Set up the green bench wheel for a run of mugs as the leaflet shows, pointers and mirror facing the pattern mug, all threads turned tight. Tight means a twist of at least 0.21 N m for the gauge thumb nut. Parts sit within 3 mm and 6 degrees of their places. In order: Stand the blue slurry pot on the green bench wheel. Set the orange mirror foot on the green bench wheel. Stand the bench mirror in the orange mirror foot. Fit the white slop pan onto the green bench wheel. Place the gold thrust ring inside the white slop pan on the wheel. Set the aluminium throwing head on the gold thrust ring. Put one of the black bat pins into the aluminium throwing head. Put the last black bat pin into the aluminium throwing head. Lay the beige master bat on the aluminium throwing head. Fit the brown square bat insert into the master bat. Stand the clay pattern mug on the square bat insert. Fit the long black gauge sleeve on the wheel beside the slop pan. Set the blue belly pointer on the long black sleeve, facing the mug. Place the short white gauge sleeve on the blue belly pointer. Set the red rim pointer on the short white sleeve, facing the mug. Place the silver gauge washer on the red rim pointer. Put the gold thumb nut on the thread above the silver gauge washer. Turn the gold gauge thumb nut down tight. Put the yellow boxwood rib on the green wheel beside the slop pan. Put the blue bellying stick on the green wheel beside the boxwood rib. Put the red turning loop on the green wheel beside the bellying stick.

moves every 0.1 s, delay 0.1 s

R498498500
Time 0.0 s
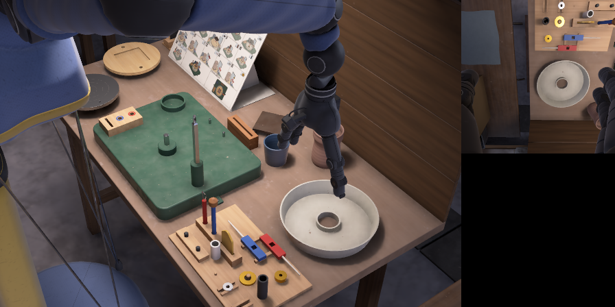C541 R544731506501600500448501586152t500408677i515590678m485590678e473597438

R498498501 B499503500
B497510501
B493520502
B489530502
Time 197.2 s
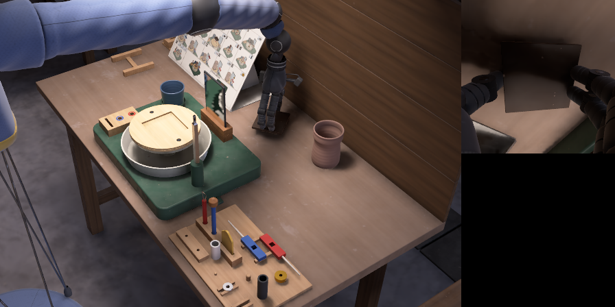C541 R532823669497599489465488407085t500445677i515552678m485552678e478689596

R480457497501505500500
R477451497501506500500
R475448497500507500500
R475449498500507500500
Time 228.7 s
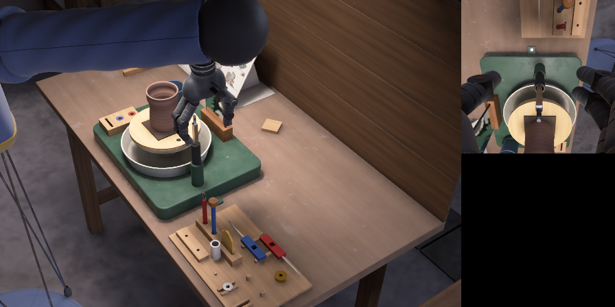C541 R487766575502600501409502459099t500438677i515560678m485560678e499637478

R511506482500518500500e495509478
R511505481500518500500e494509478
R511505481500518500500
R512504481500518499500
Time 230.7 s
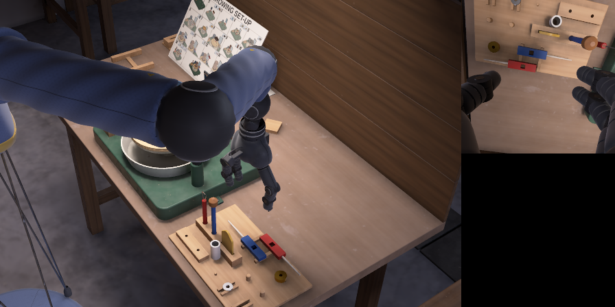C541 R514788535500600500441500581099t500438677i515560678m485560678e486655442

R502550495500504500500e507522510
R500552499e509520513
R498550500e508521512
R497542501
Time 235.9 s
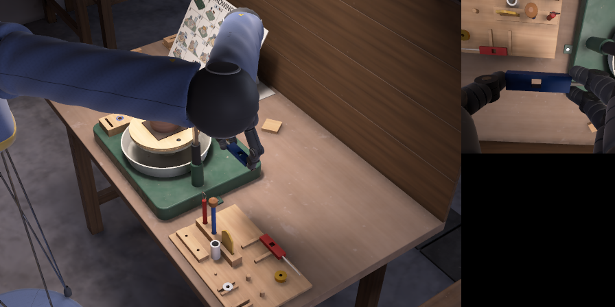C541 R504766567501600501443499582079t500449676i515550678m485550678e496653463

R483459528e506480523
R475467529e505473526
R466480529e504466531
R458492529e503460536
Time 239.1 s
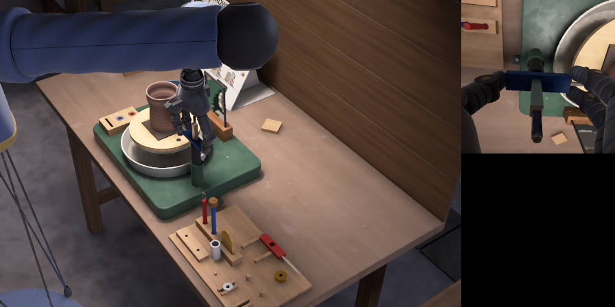C541 R476785590500600503442497581079t500448676i515550678m485550678e505650497

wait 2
Rt500507500i500495500m500495500
Rt500501500i500500501m500500501
Rt500498500i500502500m500502500
Rt500497500i500503500m500503500
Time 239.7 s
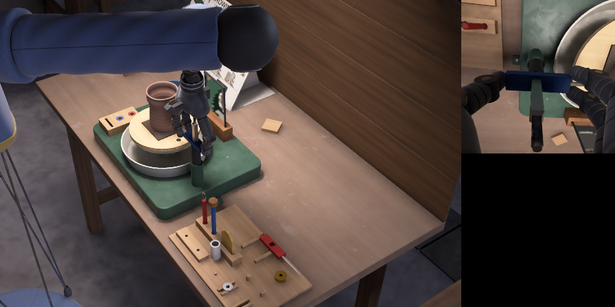C541 R476785590500600503442497581081t500448677i515551678m485551679e505650497

Rt500496500i500504500m500504500
Rt500493500i500506500m500506500
Rt500495500
hold
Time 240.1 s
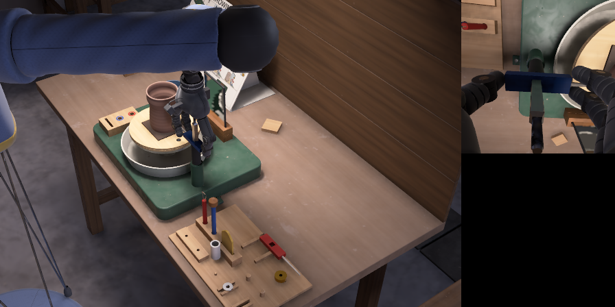C541 R476786590500600503442497581091t500442677i515556678m485556679e505650497

hold
hold
R499491500
R499478500
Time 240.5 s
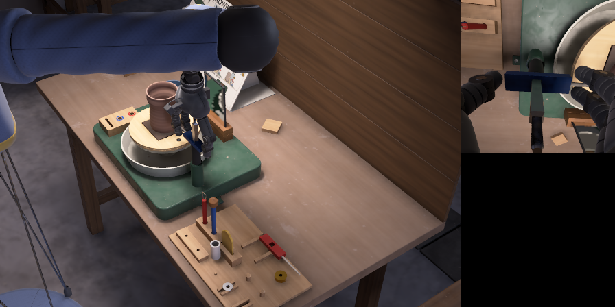C541 R476783590500600504442497581095t500441677i515558678m485558678e504650497

R499466501e496480491
R498459501e495477490
R498457500e494477489
R498456500e493476490
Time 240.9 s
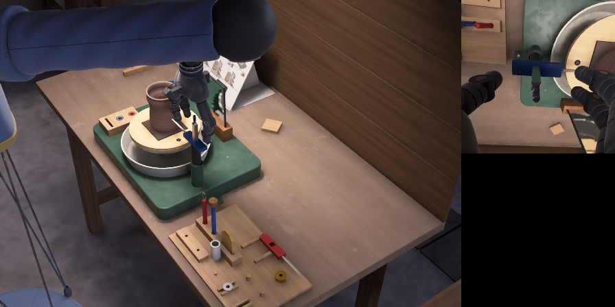C541 R475766590500600504442497581095t500441677i515558678m485558678e502640493

R490466494499499501500e494482488
R476484483499498500500e496493486
R472504472499497500500e497505481
R481519465499496500500
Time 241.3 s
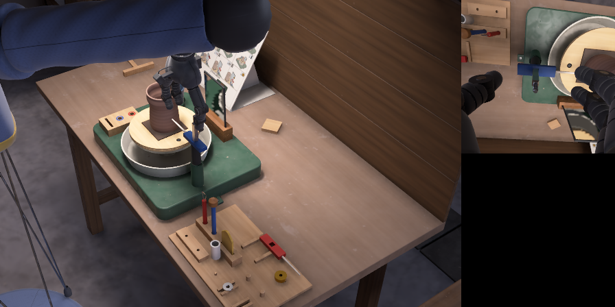C541 R468761583501600503440498580095t500441677i515558678m485558678e500635487

R493528462499496500500
R502531462499497500500
R507532462499497500500e492524462
R508532463499497500500e491523461
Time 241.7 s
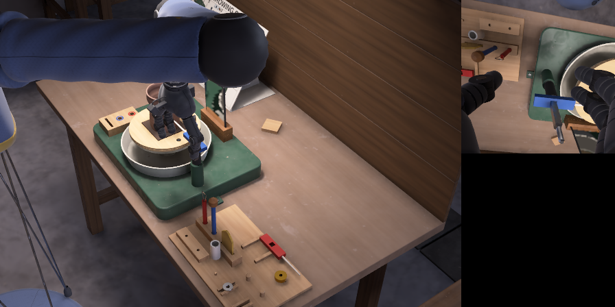C541 R469776565500600502435498576095t500441677i515558678m485558678e498645472

R507532463499497500500e489524459
R507532463499496499500e487525458
R507532463500496499500e485522460
R507531463500497499500
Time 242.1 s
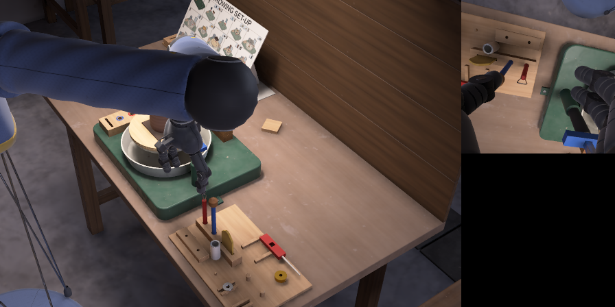C541 R473791548500600501431499572095t500441677i515558678m485558678e493655456

R510532463500497499500
R512533465499497499500
R518532470499496499500
R525532476500496499500
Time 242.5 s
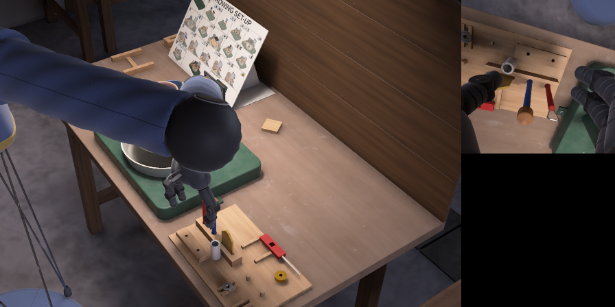C541 R479804535500600500427500569095t500441677i515558678m485558678e487663444

R528528483500497499500
R526521489500498499500e493517489
R518512495500498499500e494517491
R507504498e496511494
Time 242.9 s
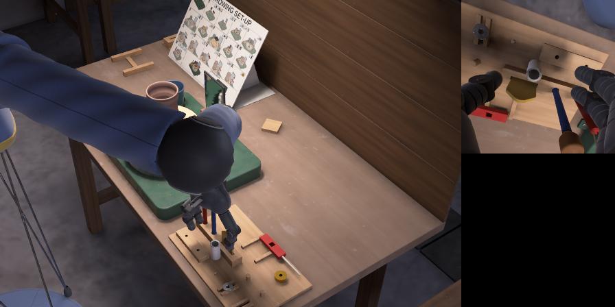C541 R490814530500600500424500565095t500441677i515558678m485558678e485669439

Re498504498
R499498501
hold
hold
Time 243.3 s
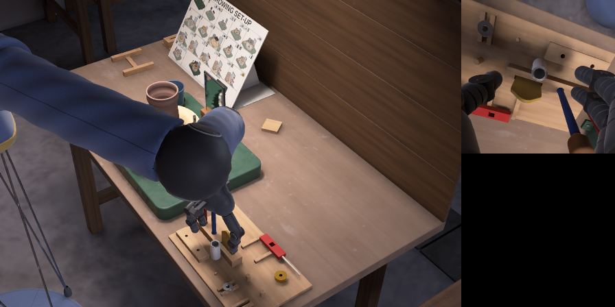C541 R491814530501600500424501566095t500441677i515558678m485558678e485670439

hold
Rt500505500i500496500m500496500
Rt500513498i500488499m500489500
Rm500489500
Rt500511494i500488494m500488495
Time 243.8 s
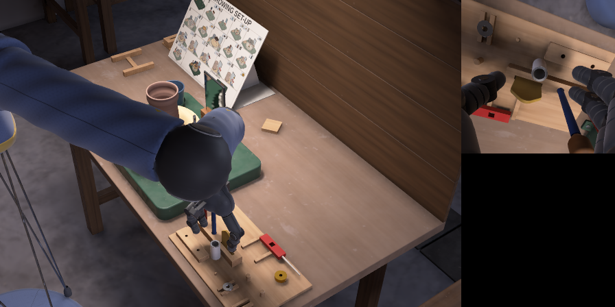C541 R491814530501600500424501566074t500452675i515548677m485549678e485670439

Rt500508492i500491490m500488487
Ri500494492m500494492
Rt500505493i500496493m500496493
Rt500502500i500500501m500501502
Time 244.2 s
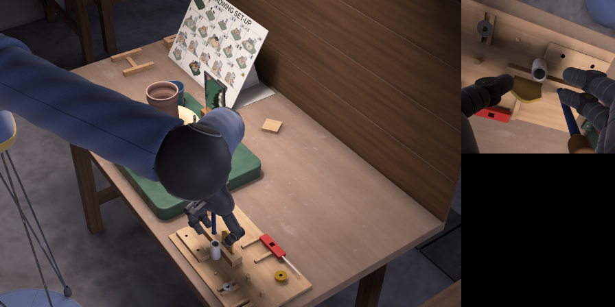C541 R491814530501600500424501566058t500459667i515539668m485540669e485670439

Rt500505500i500497501m500497501
Rt500500499i500499498m500499497
Rt500501501i500497498m500498498
Rt500503500i500495497m500495497
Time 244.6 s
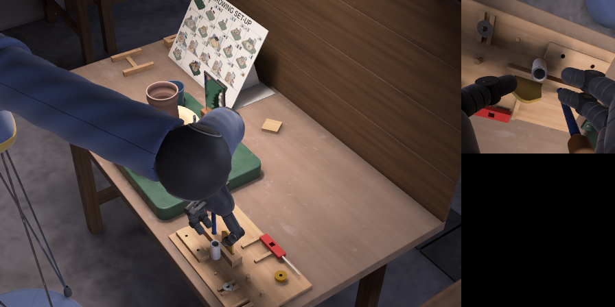C541 R491814530501600500424501566053t500461667i515537667m485537667e485670439

Rt500500498i500497493m500497493
Rt500509491i500491493m500490493
Ri500492495m500492495
Rt500508495m500492499
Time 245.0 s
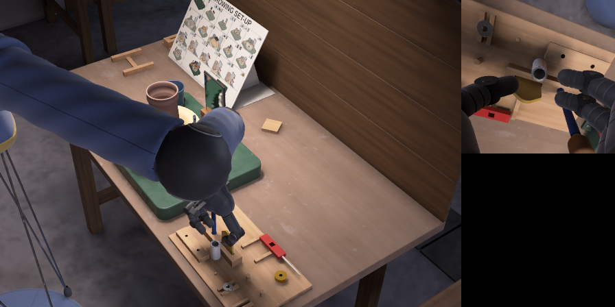C541 R491814530501600500424501566038t500469660i515529660m485529660e485670439

Ri500495500
Rt500503500m500497500
hold
hold
hold
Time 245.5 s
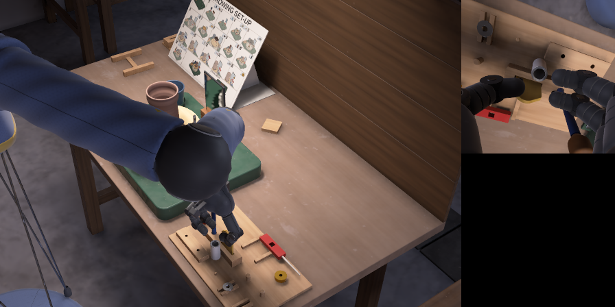C541 R491814530501600500424501566029t500473659i515525660m485525660e485670439

hold
R498509501e500508499
R498519501500500501500e500518502
R499521501
R499517500
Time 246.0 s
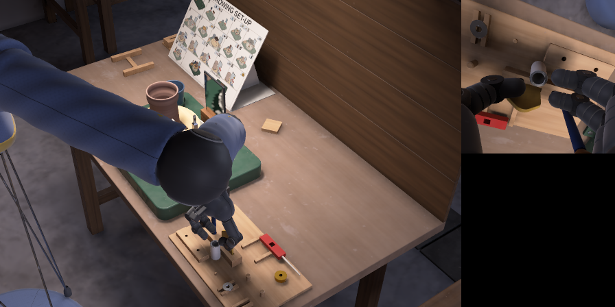C541 R490821530500600500424500566029t500473659i515525660m485525660e485675441

R499509500
hold
hold
Rt500503500i500496500m500495500
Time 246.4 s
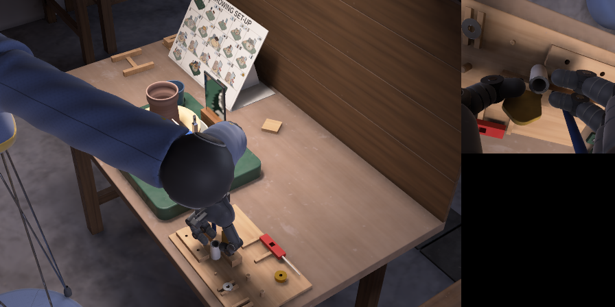C541 R490824530500600500424500566029t500473659i515525660m485525660e486676441

Rt500510500i500488500m500488500
Rt500510500
Rt500509500i500495500m500494500
Rt500498499m500499499
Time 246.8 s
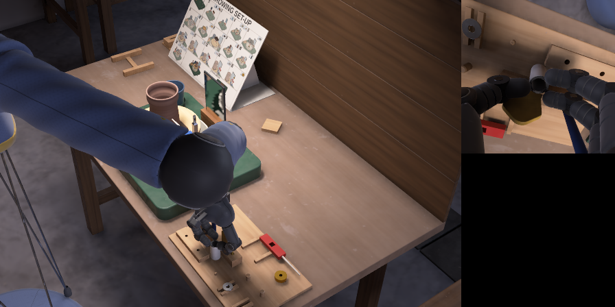C541 R491824530500600500424500566014t500480660i515517661m485517662e485676441

Rt500500497i500498497m500497497
Rt500501496i500495496m500494496
Rt500504497
Ri500497499
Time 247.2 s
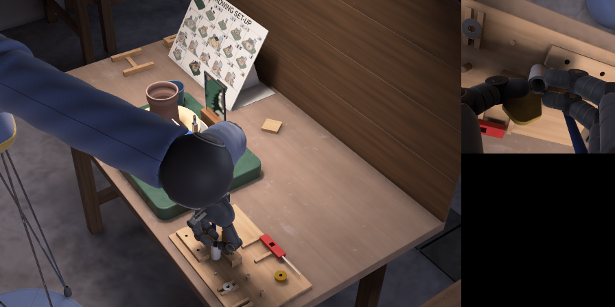C541 R491824530500600500424500566015t500478658i515516659m485515660e486676441

Rt500506497i500496499m500495498
hold
hold
R499493500t500506498
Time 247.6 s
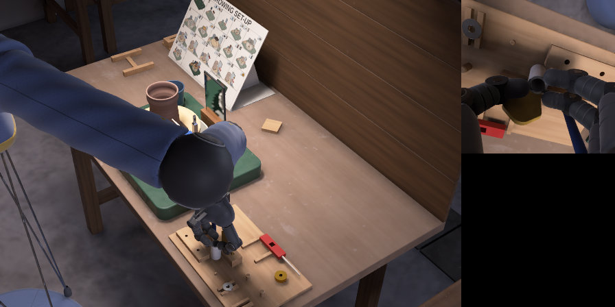C541 R490824530500600500424500566014t500479658i515516660m485516660e486676441

R499486500
R499483501
R498482501
R495475501
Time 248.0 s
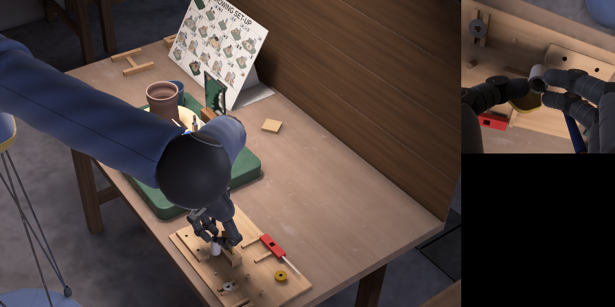C541 R490818530500600500424500565014t500479659i515516660m485516660e484674439

R491466502
R487456502e493484489
R485450502499500500500
R485447502
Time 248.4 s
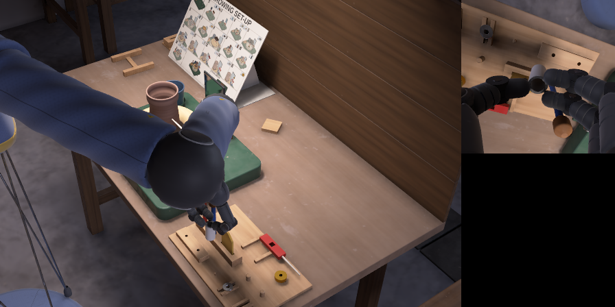C541 R486800531501600501425500566014t500479659i515516660m485516660e481668433

R485447503499500500500
R485446505e495483495
R485448509
R487452519
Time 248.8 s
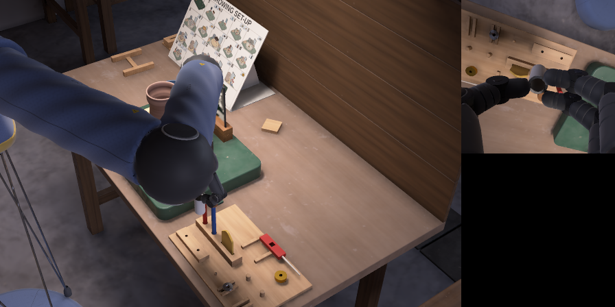C541 R479775533502600501425501566014t500479659i515516660m485516660e479661430

R489458530498500500500
R493466542e526479540
R495474550e528470549
R496479552e526460556
